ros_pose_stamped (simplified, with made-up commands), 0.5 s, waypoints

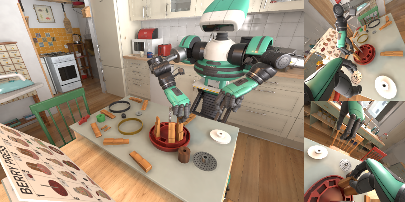R 543 86 256, 1 4 -100, 15 99 4, 3, tips 15 36 124, 23 54 126, 5 54 125, -10 43 56, -22 42 51. L 423 220 301, -1 -1 -100, -71 70 0, 44, tips 15 -17 125, 24 -76 125, 7 -76 126, -10 -40 66, -22 -39 59. Base. Camera 978 359 595, -62 -64 -45, -70 71 -3
right_pose: {position: {x: 0.5432, y: 0.0859, z: 0.2561}, orientation: {x: 0.078, y: 0.997, z: 0.021, w: 0.004}}
right_gripper: {position: 0.0034}
right_thumb: {thumb_x: 0.0148, thumb_y: 0.0357, thumb_z: 0.1238}
right_index: {index_x: 0.0226, index_y: 0.0539, index_z: 0.1259}
right_middle: {middle_x: 0.0054, middle_y: 0.0544, middle_z: 0.1253}
right_ring: {ring_x: -0.0097, ring_y: 0.0428, ring_z: 0.0561}
right_little: {little_x: -0.0217, little_y: 0.0416, little_z: 0.0507}
left_pose: {position: {x: 0.4230, y: 0.2205, z: 0.3006}, orientation: {x: 0.384, y: -0.923, z: 0.001, w: 0.004}}
left_gripper: {position: 0.0443}
left_thumb: {thumb_x: 0.0148, thumb_y: -0.0168, thumb_z: 0.1248}
left_index: {index_x: 0.0238, index_y: -0.0759, index_z: 0.1255}
left_middle: {middle_x: 0.0066, middle_y: -0.0762, middle_z: 0.1255}
left_ring: {ring_x: -0.0097, ring_y: -0.0401, ring_z: 0.0658}
left_little: {little_x: -0.0217, little_y: -0.0394, little_z: 0.0593}
base: {forward: 0.0000, left: 0.0000, turn_left: 0.000}

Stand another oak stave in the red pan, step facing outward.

right_pose: {position: {x: 0.5425, y: 0.0859, z: 0.2518}, orientation: {x: 0.078, y: 0.997, z: 0.021, w: 0.004}}
right_gripper: {position: 0.0000}
right_thumb: {thumb_x: 0.0185, thumb_y: 0.0573, thumb_z: 0.1150}
right_index: {index_x: 0.0202, index_y: 0.0402, index_z: 0.1199}
right_middle: {middle_x: 0.0052, middle_y: 0.0445, middle_z: 0.1203}
right_ring: {ring_x: -0.0098, ring_y: 0.0431, ring_z: 0.0560}
right_little: {little_x: -0.0211, little_y: 0.0410, little_z: 0.0515}
left_pose: {position: {x: 0.4229, y: 0.2203, z: 0.3007}, orientation: {x: 0.384, y: -0.923, z: 0.001, w: 0.004}}
left_gripper: {position: 0.0445}
left_thumb: {thumb_x: 0.0149, thumb_y: -0.0173, thumb_z: 0.1248}
left_index: {index_x: 0.0237, index_y: -0.0760, index_z: 0.1255}
left_middle: {middle_x: 0.0065, middle_y: -0.0768, middle_z: 0.1255}
left_ring: {ring_x: -0.0098, ring_y: -0.0401, ring_z: 0.0652}
left_little: {little_x: -0.0215, little_y: -0.0391, little_z: 0.0590}
base: {forward: 0.0000, left: -0.0001, turn_left: 0.000}
